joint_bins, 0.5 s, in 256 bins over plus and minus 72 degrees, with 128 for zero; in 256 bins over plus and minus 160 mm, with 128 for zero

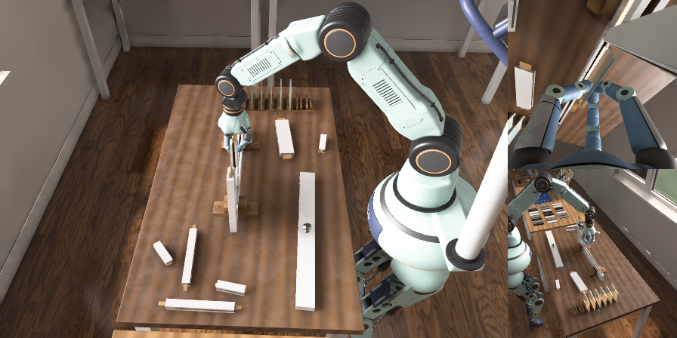R joints 19 34 92 3 49 -20, 505 -177 159, -1 1 -100, 100 -1 -1, 0, tips 0 -10 146, 5 5 145, -5 5 146. Torso joints 303. Base. Camera 414 805 1097, 2 -69 -72, -100 -3 0

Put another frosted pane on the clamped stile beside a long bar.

128 130 125 130 133 125 41 128 128 128 128 128 128 128 128 128 128 128 128 128
